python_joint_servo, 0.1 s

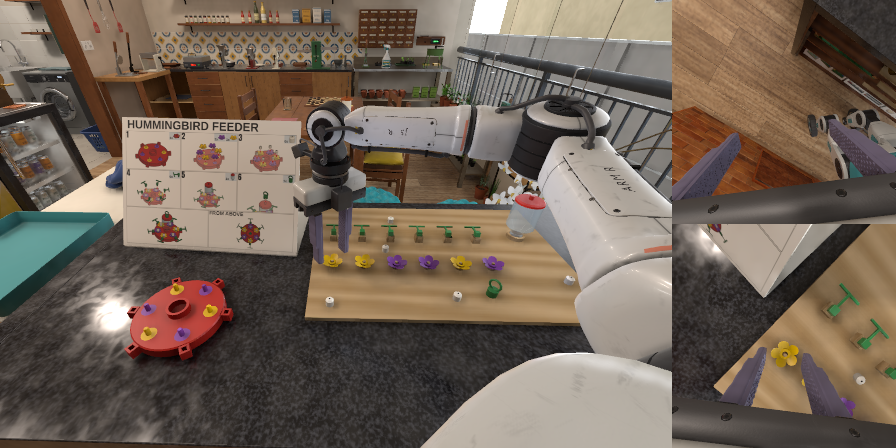R joints 106 56 -106 89 -81 88 -143, 499 -350 53, 0 0 -100, -10 -100 0, 51. L joints 0 128 18 97 131 -100 17, 352 408 278, 0 0 -100, 0 -100 0, 128. Torso joints 370. Base. Head -40 34. Camera 138 -57 437, 63 -53 -56, -65 -76 0
right.servo_j([1.850, 0.983, -1.850, 1.553, -1.416, 1.528, -2.498])
right.gripper.move(0.051)
left.servo_j([0.008, 2.240, 0.319, 1.696, 2.287, -1.744, 0.301])
left.gripper.move(0.128)
torso.move(0.370)
base.move(0.000, 0.000, 0.000)
head.move(-0.702, 0.599)

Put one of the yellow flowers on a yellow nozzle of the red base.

right.servo_j([1.845, 0.983, -1.889, 1.559, -1.418, 1.484, -2.496])
left.servo_j([0.008, 2.239, 0.318, 1.697, 2.286, -1.744, 0.301])
head.move(-0.700, 0.599)
